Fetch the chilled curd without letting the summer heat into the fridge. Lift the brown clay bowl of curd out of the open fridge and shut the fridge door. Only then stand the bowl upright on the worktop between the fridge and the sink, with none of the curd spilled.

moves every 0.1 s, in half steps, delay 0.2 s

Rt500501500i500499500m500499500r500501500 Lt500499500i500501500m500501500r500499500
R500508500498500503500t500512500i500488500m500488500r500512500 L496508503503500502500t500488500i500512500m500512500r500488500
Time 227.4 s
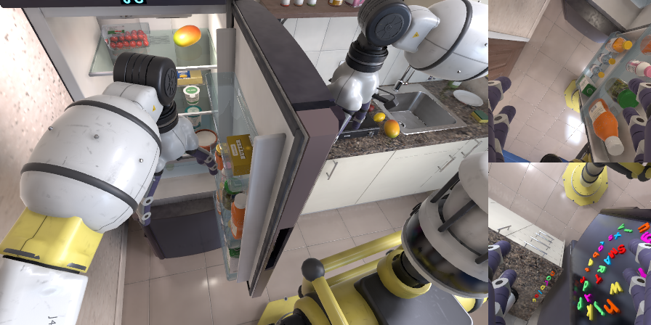C550 R573631391500600500431500428201t529383735i529616735m471616735r471384735e687577378 L459649352500600500569500572202t529617735i529383735m471383735r471617735e444592238

R501522503494500506500 L489518508508502502500
R503546504490502513500t500510500i500489500m500489500r500511500 L477540517517504503500t500489500i500511500m500511500r500489500
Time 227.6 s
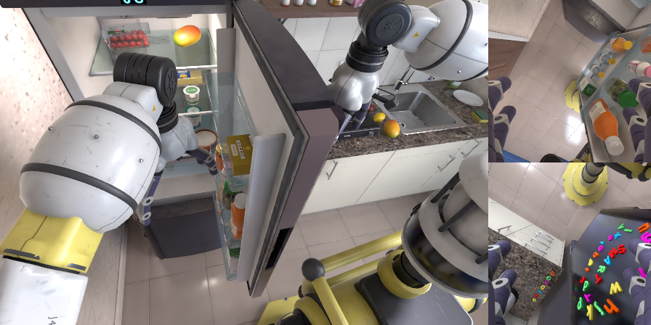C550 R573631391500600500431500428201t529384735i529616735m471616735r471384735e687577378 L459649352500600500569500572202t529616735i529384735m471384735r471616735e444592238

R502570508484502521500t500506499i500490499m500490499r500510499 L463560525526506503500t500494500i500511500m500511500r500489500
R504584509480502528500t500505500i500489500m500489500r500511500 L456576530531508506500t500495500i500511500m500511500r500489500
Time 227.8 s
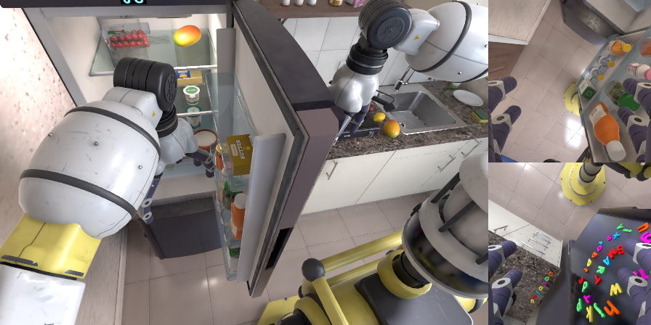C550 R573636391495600497431495428183t529395735i529604735m471604735r471396735e691579381 L456653354498600506570497571184t529605735i529396735m471396735r471604735e441595235

R503592511477502533500t500506500i500489500m500489500r500511500 L451582534537510507500t500495500i500511500m500511500r500489500
R504594509477502533500t500507500i500488500m500488500r500511500 L452582537539510508500t500493500i500509500m500509500r500491500
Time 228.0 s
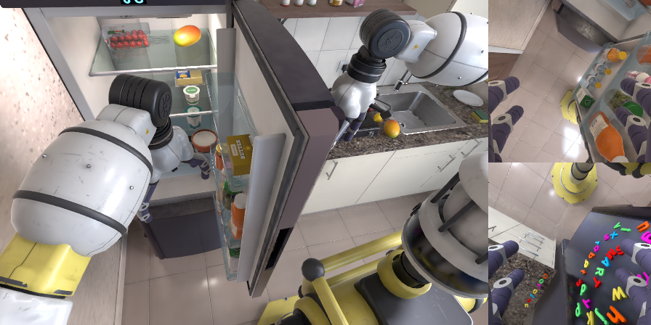C550 R573642391489599492431487429175t529398735i529599735m471599735r471401735e695581384 L453658356498599513571492569176t529602735i529401735m471401735r471599735e438598233

R504596509477502533500t500508500i500489500m500489500r500511500e600578572 L451582539539512508500t500492500i500504500m500504500r500496500
R502592508477502533500t500508500i500489500m500489500r500511500e592582565 L453578543537512507500t500492500i500504500m500504500r500496500
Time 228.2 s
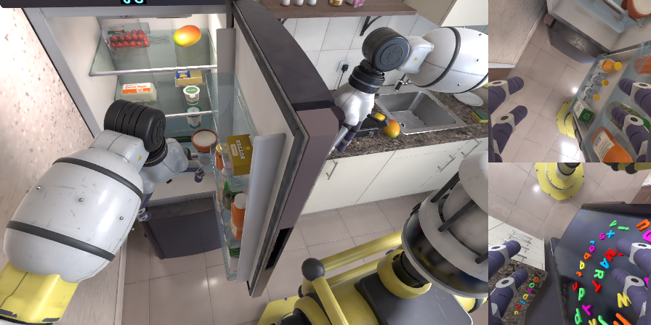C550 R572655392475595483433471432161t529403735i529591735m471591735r471409735e710591396 L446669362496595530575484564163t529597735i529408735m471408735r471592735e427614224

R504590509477502533500t500509500i500495500m500495500r500504500e588590563 L457576545536512506500t500499501i500507501m500507501r500493501
R502584508479500529500t500509500i500495500m500495500r500505500 L463568546533512507500t500499500i500502500m500502500r500498500e453622465
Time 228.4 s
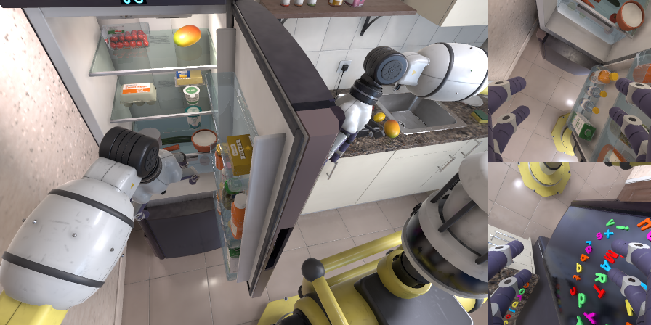C550 R572665392464590476437458435149t529408735i529584735m471584735r471416735e719599403 L441677367495591542578477558156t529592735i529410735m471410735r471590735e419628220

R502584505481500530500t500509500i500496500m500496500r500504500 L465566547533514507500t500497500e474594460
R500584504482500531500t500499500i500497500m500497500r500503500 L467560550533514507500t500489500i500514500m500514500r500486500e487572461
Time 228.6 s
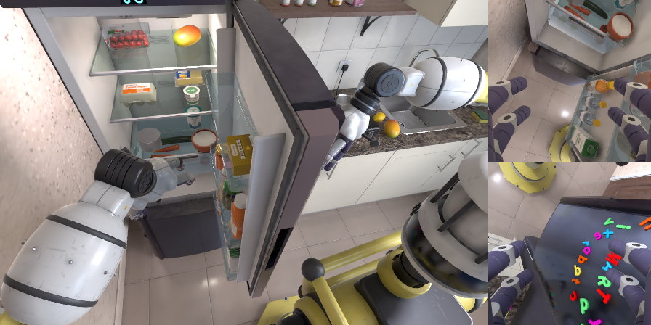C550 R572671393457586472441449437143t529413735i529581735m471581735r471418735e724603406 L438683371496587550580473553153t529592735i529414735m471414735r471586735e416635218

R500586504482500531500t500510501i500479500m500479500r500521500 L469562556533514507500t500499499i500499499m500499499r500501499e487574470
R497590505481502530500t500503500i500499500m500499500r500501500 L470562561532516509500t500501499e484580480
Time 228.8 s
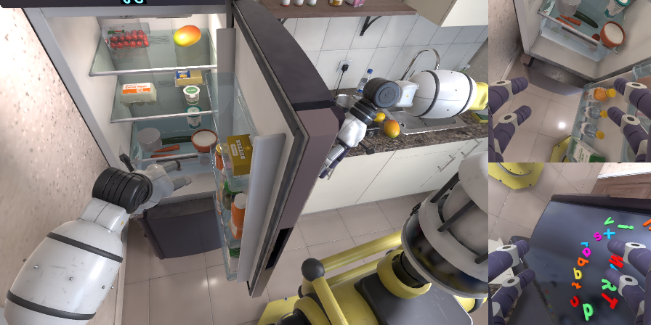C550 R571681393446577465449437441135t529418735i529579735m471579735r471421735e734618414 L434690378498579562584468543147t529587735i529415735m471415735r471585735e412649213

R495590504481502530500t500502500i500501500m500501500r500500499 L474560568532516509500e483574493
R496592500481502530500t500499500i500510500m500510500r500490500e548622536 L478556572531516510500i500496500m500496500r500504500
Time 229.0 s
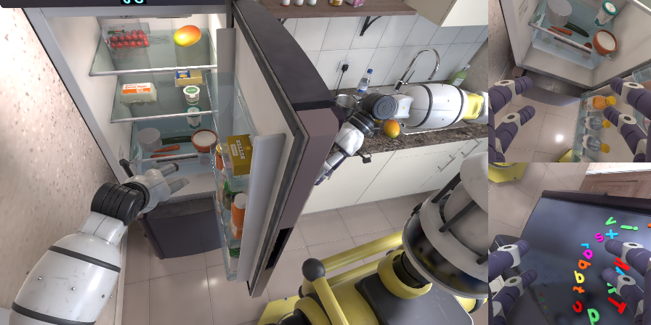C550 R570688393440570462454431444123t529421735i529570735m471570735r471430735e737624416 L432695383500573568587466537142t529586735i529419735m471419735r471581735e412653212

R496586500482504529500t500501500e539616529 L485548572528514511500
R494582499484504525500e532614525 L488544571525512512500
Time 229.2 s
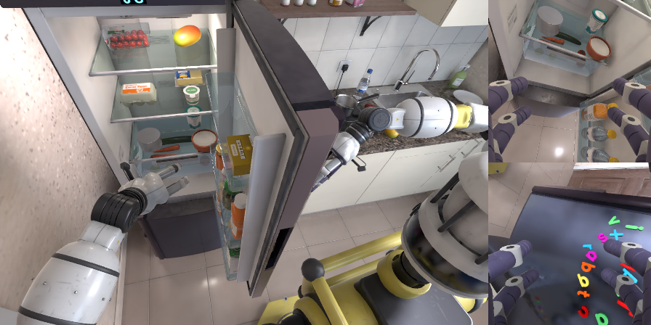C550 R569697393432561458462422449128t529421735i529574735m471574735r471426735e743636421 L429701391503565576590465527149t529588734i529413734m471413734r471587734e409662211

R490578497485506523500 L492540569524510514500
R490576494485508523500 L496538569522508514500
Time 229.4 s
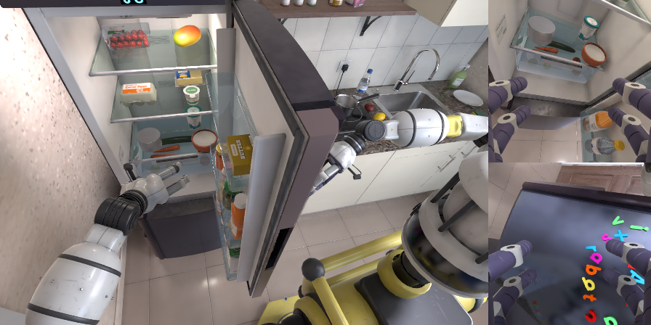C550 R568705393426551455470416455129t529422735i529577735m471577735r471423735e747648424 L428705399505558581592466518151t529588734i529412735m471412735r471588735e407668213

R488576493486508522500e521608512 L499536568519506515500
R489576491487510520500e515596506 L503534568516506516500e483600555
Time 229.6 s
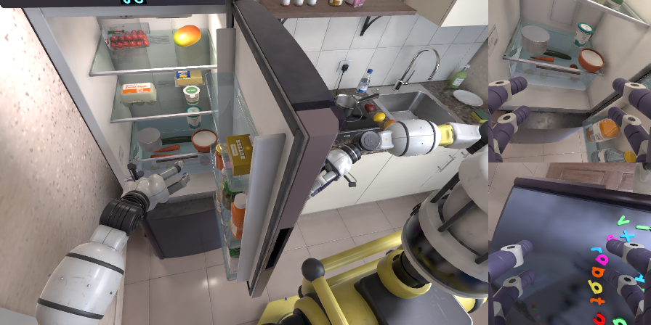C550 R566715392420540454478411461129t529422735i529577735m471577735r471422735e750666427 L428710408506550586595471510151t529588734i529412735m471412735r471588735e404681220

R485574489488512518500e507590504 L505532569515506518500
R486572488488514518500e509594500 L508526571516506520500
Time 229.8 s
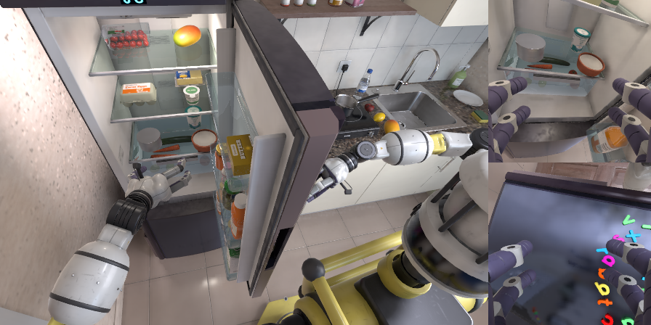C550 R565720391418534455482408465129t529422735i529577735m471577735r471422735e751671428 L428713413506547588596474507151t529588734i529412735m471412735r471588735e403687223

R486570488489514516500e504598497 L509530567513504518500
R485562489490516513500e504596493 L506526556512502516500
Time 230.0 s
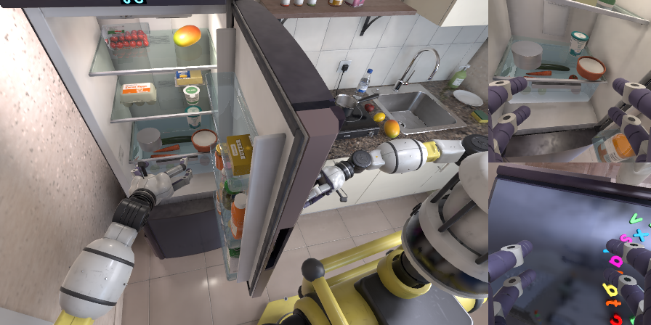C550 R564727390414526457487406469129t529422735i529577735m471577735r471422735e752681428 L429715420506543590598480502151t529588734i529412735m471412735r471588735e402696228

R487556486491516511500e509596489 L508520551510502515500
R487554486492516510500e507602483 L508518551509502517500
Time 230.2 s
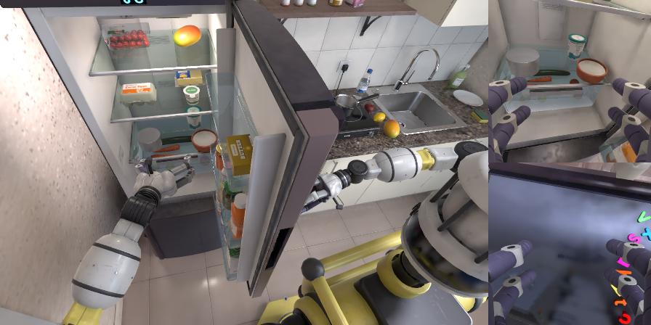C550 R562734389411520460491404474129t529422735i529577735m471577735r471422735e752691428 L429718427505540592599487500151t529588734i529412735m471412735r471588735e401705235

R488550489493514508500e505602480 L507520545507502516500
R487540490495512509500e505594478 L506516538507502513500
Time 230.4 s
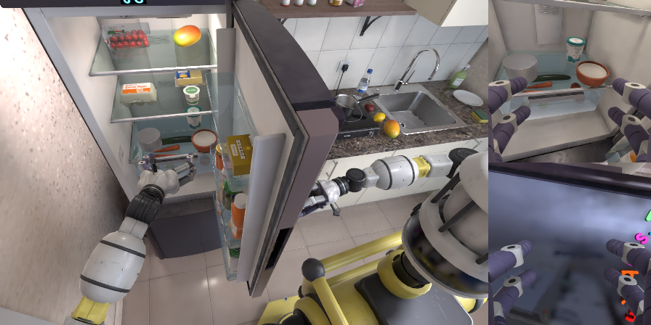C550 R560739387408515464493403477129t529422735i529577735m471577735r471422735e753700428 L430720432505537593600492498151t529588734i529412735m471412735r471588735e402712240

R493526492e504566481 L503510523
R497514496498504503500e504534489
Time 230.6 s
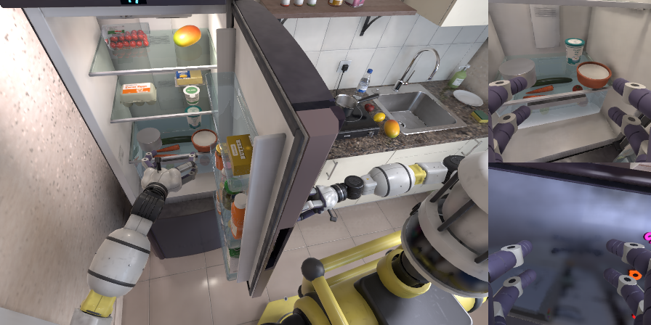C550 R559744387406512468494402479129t529422735i529577735m471577735r471422735e753710426 L431722437504535594600498497151t529588734i529412735m471412735r471588735e402718245

Re502508497 L499500502502500501500
hold
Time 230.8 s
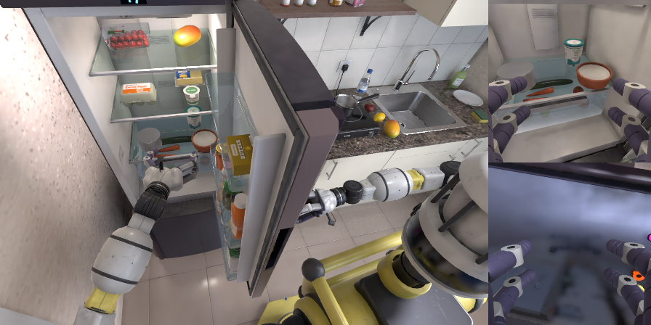C550 R558746386405510470496402479129t529422735i529577735m471578735r471422735e753718424 L432723439503534594600500497151t529588734i529412735m471412735r471588735e403720248

hold
L499504513497504498500
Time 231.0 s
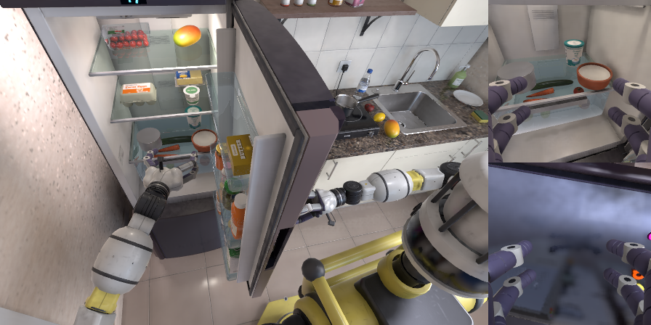C550 R558746386405510470496402480129t529422735i529577735m471578735r471422735e754719423 L432723439504533594600500496151t529588734i529412735m471412735r471588735e403721248

L502510526495512497500
L503518548494520494500
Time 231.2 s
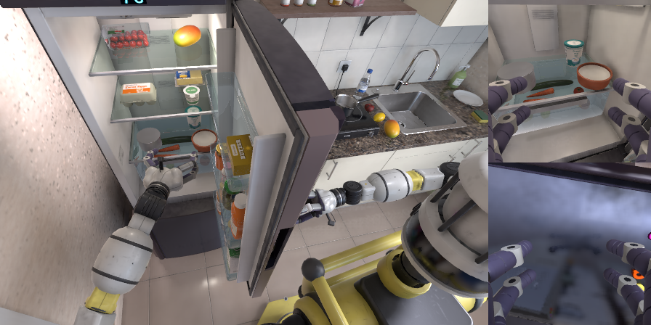C550 R558746386405510470496402480129t529422735i529577735m471578735r471422735e754719423 L432723439504533594600500496151t529588734i529412735m471412735r471588735e403721248

L504524559493526492500
L503526564499532490500
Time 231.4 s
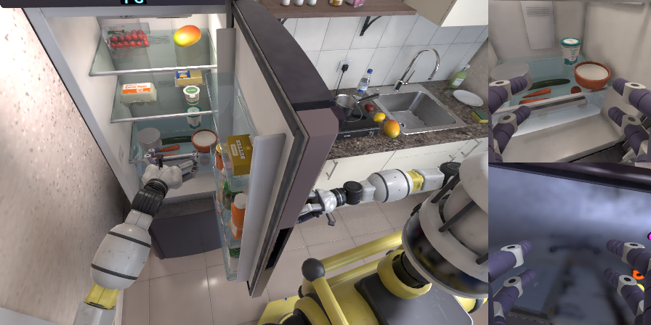C550 R558746386405510471496402480129t529422735i529577735m471578735r471422735e754719423 L432724443509536593600499491151t529588734i529412735m471412735r471588735e403721251

L503526561506532490500
L500526553513530489500
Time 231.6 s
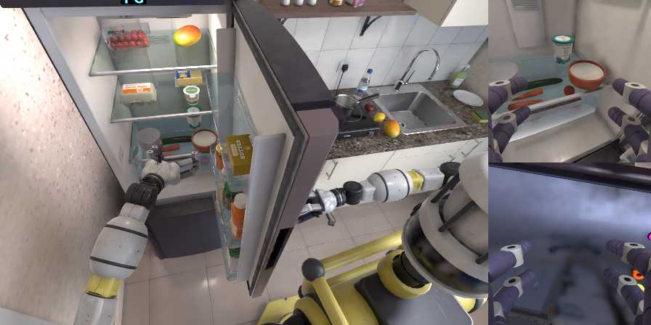C550 R558746386405510470496402480129t529422735i529577735m471578735r471422735e754719423 L433727449520537591598495480151t529588734i529412735m471412735r471588735e403723257

L497526546517526491500
L497524542519524495500
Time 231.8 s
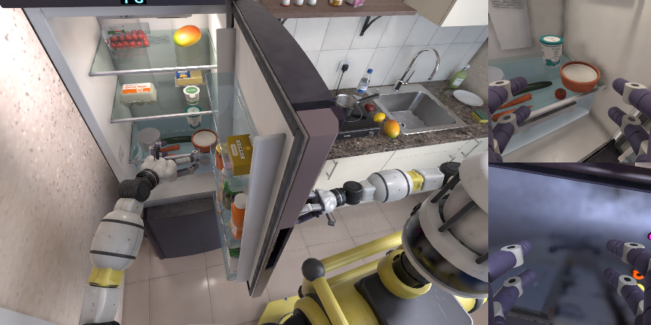C550 R558746386405510470496402480129t529422735i529577735m471578735r471422735e754719423 L434729456533534588594492467151t529588734i529412735m471412735r471588735e405727265

L498522540520524497500
L497524537522524498500
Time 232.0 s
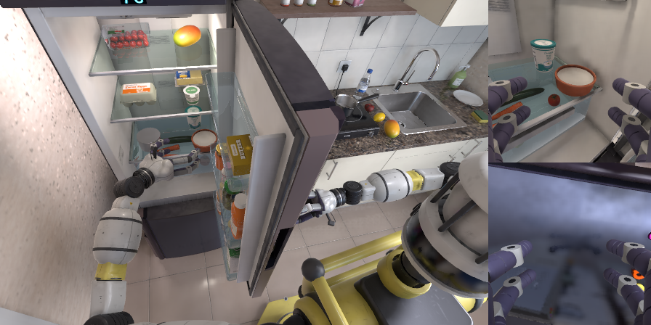C550 R558746386405510471496402480129t529422735i529577735m471578735r471422735e754719423 L435732460544527586590491457151t529588734i529412735m471412735r471588735e409735272

L499522538522522498500
L512522544517518498500
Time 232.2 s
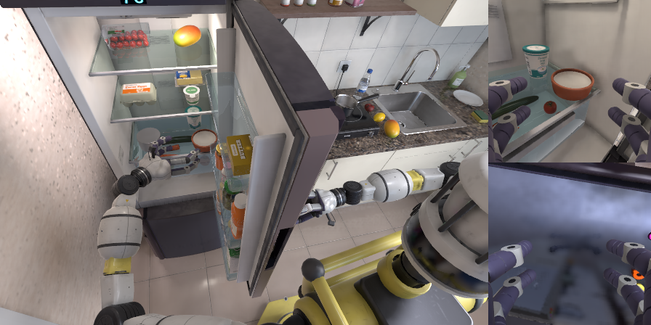C550 R558746386405510471496402480129t529422735i529577735m471578735r471422735e754718423 L435733464553520583585494447151t529588734i529412735m471412735r471588735e413743280

L526520551510512499500
L532516550504504500500
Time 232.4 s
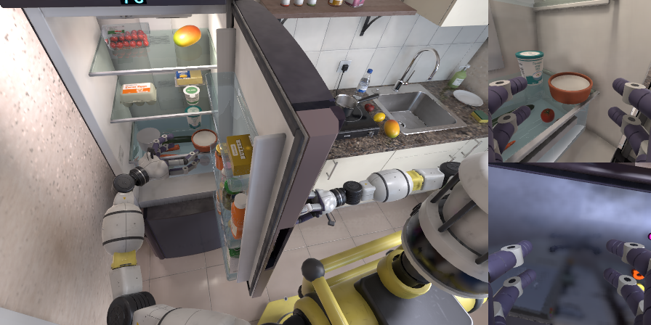C550 R558746386405510471496402480129t529422735i529577735m471578735r471422735e754718423 L435735467560513579580498440151t529588734i529412735m471412735r471588735e419748289

L527512538
L514506519
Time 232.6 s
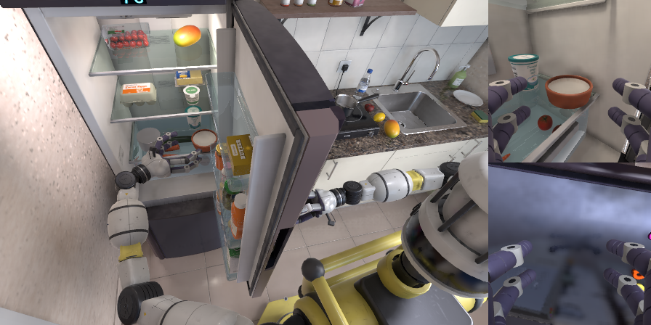C550 R558746386405510470496402480129t529422735i529577735m471578735r471422735e753719423 L439737473564510576576499436151t529588734i529412735m471412735r471588735e423751298

L504502505
hold
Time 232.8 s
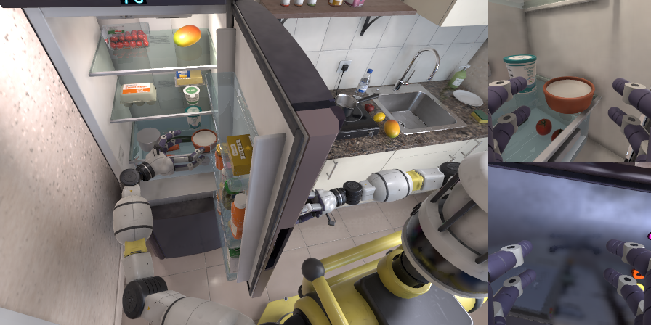C550 R558746386405509470496402480129t529422735i529577735m471578735r471422735e754719423 L442738476564509576577500436151t529588734i529412735m471412735r471588735e426752303

hold
L509504509
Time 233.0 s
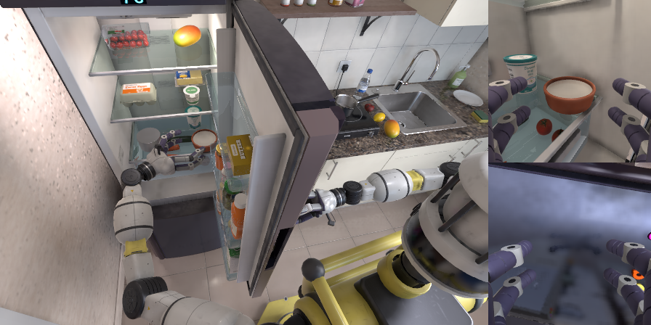C550 R558746386405510470496402480129t529422735i529577735m471578735r471422735e753719423 L442738476563510577577500436151t529588734i529412735m471412735r471588735e426752302

L518508521499500502500
L533510539
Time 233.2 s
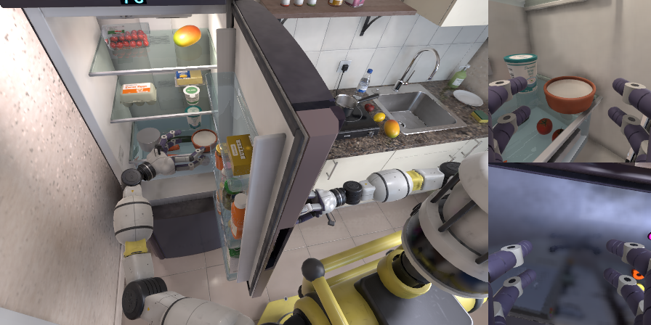C550 R558746386405510470496402480129t529422735i529577735m471578735r471422735e754719423 L442738476563510577577500437151t529588734i529412735m471412735r471588735e426752302

L542508551
L547506556
